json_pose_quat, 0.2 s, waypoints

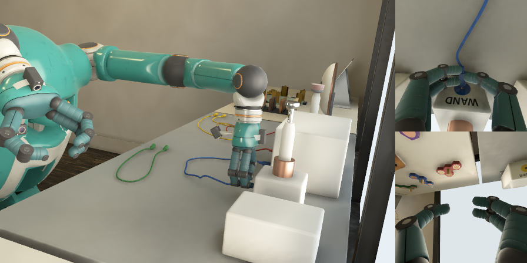R 509 -381 1003, 78 -25 -57, 30 95 1, 37, tips 0 -28 129, 12 27 130, -12 27 130. L 677 14 855, 7 -8 -99, 5 100 -8, 3, tips 0 13 130, 12 -7 131, -12 -8 132. Base. Camera 871 -803 1189, -35 90 -25, 92 38 8
{"right": {"position": [0.509, -0.381, 1.003], "rotation": [0.458, 0.138, 0.876, -0.068], "gripper": 0.037, "thumb": [0.000, -0.028, 0.129], "index": [0.012, 0.027, 0.130], "middle": [-0.012, 0.027, 0.130]}, "left": {"position": [0.677, 0.014, 0.855], "rotation": [0.036, 0.022, 0.998, -0.040], "gripper": 0.003, "thumb": [0.000, 0.013, 0.130], "index": [0.012, -0.007, 0.131], "middle": [-0.012, -0.008, 0.132]}, "base": [0.000, 0.000, 0.000]}

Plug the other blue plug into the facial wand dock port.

{"right": {"thumb": [0.000, -0.027, 0.129], "index": [0.012, 0.026, 0.130], "middle": [-0.012, 0.026, 0.130]}, "left": {"position": [0.679, 0.014, 0.855], "rotation": [0.039, 0.021, 0.998, -0.039], "gripper": 0.000, "thumb": [0.000, -0.013, 0.109], "index": [0.012, 0.014, 0.115], "middle": [-0.012, 0.015, 0.115]}}
